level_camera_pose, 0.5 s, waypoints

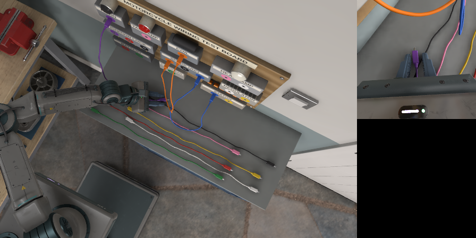R -66 1318 283, 75 66 3, 3 1 -100, 23. Base. Camera 1335, 0 99 16, 100 0 0
R483829321575566503503501400023 B500500500

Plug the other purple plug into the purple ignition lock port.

R483829321575566503503501400000
